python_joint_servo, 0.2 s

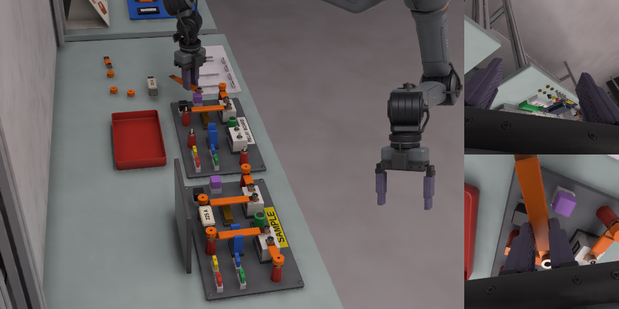R joints 65 75 -111 122 -48 -27 38, 268 -340 112, 3 5 -100, -100 2 -3, 22. L joints -19 15 20 126 17 -89 -16, 363 505 237, 31 41 -86, -26 90 34, 94. Torso joints 628. Base. Camera 1332 897 1098, -57 -55 -61, -72 69 5
right.servo_j([1.126, 1.300, -1.944, 2.123, -0.835, -0.467, 0.660])
right.gripper.move(0.022)
left.servo_j([-0.324, 0.263, 0.352, 2.201, 0.292, -1.549, -0.279])
left.gripper.move(0.094)
torso.move(0.628)
base.move(0.000, 0.000, 0.000)

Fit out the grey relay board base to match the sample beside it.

right.servo_j([1.203, 1.119, -1.973, 2.151, -0.949, -0.507, 0.633])
right.gripper.move(0.000)
left.servo_j([-0.322, 0.262, 0.354, 2.203, 0.292, -1.552, -0.281])
torso.move(0.627)
